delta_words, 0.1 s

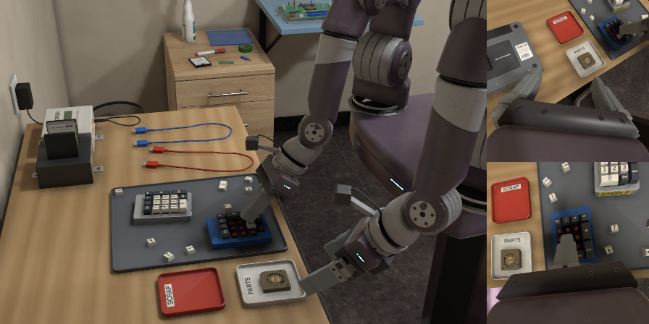R 9 733 1036, -58 80 -14, -23 0 97, 0. L 125 654 776, -61 73 30, 48 3 88, 94. Base. Camera 791, 0 51 86, 100 0 0

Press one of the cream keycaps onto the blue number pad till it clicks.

R left 1 down 6 away 1 tipaway 0 L right 0 B500500500
